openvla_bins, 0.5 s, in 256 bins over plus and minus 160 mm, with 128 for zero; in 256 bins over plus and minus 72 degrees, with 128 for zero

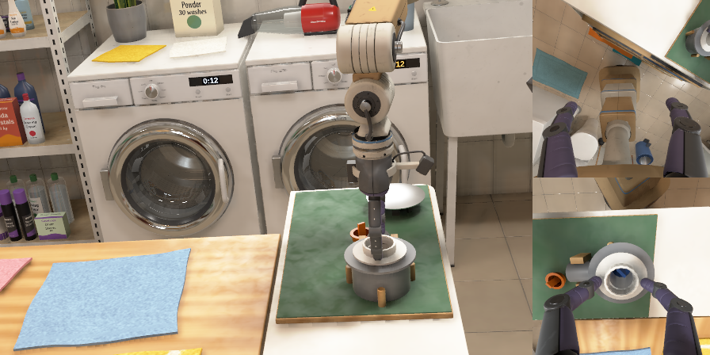R 175 96 1225, 11 90 41, -18 43 -89, 57, tips 0 -37 146, 0 36 147. L 381 -6 926, 11 90 41, -40 -34 85, 126, tips 0 75 146, 0 -74 147. Base. Camera 711, -11 -90 -41

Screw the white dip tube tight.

128 128 128 116 37 86 115 128 128 128 128 128 128 128 128 128 128 128 128 255 128 128 128 128 128 128 128 128 128
